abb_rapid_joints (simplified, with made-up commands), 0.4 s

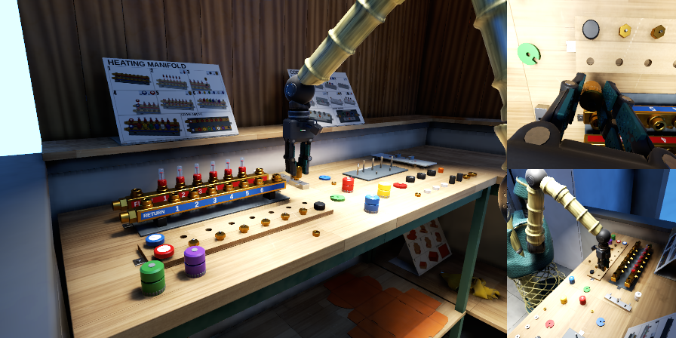R joints 169 13 -42 116 -3 -47 -154, 474 -609 999, 0 0 -100, 92 39 0, 29. Torso joints 494. Base. Camera 555 281 1218, 6 -97 -25, -100 -6 0
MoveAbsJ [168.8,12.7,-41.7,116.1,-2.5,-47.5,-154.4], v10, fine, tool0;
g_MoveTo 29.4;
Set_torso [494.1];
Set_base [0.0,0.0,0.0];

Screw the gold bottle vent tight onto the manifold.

MoveAbsJ [163.0,18.0,-40.5,101.2,-2.4,-54.5,-155.3], v300, fine, tool0;
g_MoveTo 0.0;
